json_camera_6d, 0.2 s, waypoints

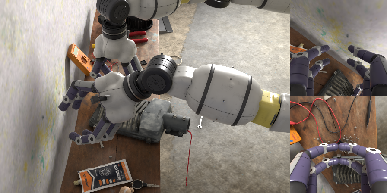R -105 -38 1521, 0 76 65, 94 22 -26, 0, tips 29 -12 210, 29 11 210, -29 12 211, -29 -12 210. L -216 73 1242, -76 39 51, -35 -92 18, 70, tips 29 48 233, 29 -48 233, -29 -47 232, -29 48 233. Camera 1035, -2 -73 -68
{"right": {"position": [-0.105, -0.038, 1.521], "rotation": [0.338, -0.609, 0.718, 0.941, 0.217, -0.259], "gripper": 0.000, "thumb": [0.029, -0.012, 0.210], "index": [0.029, 0.011, 0.210], "middle": [-0.029, 0.012, 0.211], "ring": [-0.029, -0.012, 0.210]}, "left": {"position": [-0.216, 0.073, 1.242], "rotation": [-0.543, 0.046, -0.838, -0.354, -0.918, 0.179], "gripper": 0.070, "thumb": [0.029, 0.048, 0.233], "index": [0.029, -0.048, 0.233], "middle": [-0.029, -0.047, 0.232], "ring": [-0.029, 0.048, 0.233]}}

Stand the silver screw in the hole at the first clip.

{"right": {"position": [-0.105, -0.038, 1.521], "rotation": [0.338, -0.601, 0.724, 0.941, 0.216, -0.260], "gripper": 0.000, "thumb": [0.029, -0.011, 0.209], "index": [0.029, 0.010, 0.208], "middle": [-0.029, 0.009, 0.209], "ring": [-0.029, -0.009, 0.209]}, "left": {"position": [-0.216, 0.073, 1.242], "rotation": [-0.543, 0.046, -0.838, -0.354, -0.918, 0.179], "gripper": 0.070, "thumb": [0.029, 0.047, 0.233], "index": [0.029, -0.048, 0.233], "middle": [-0.029, -0.048, 0.233], "ring": [-0.029, 0.048, 0.233]}}
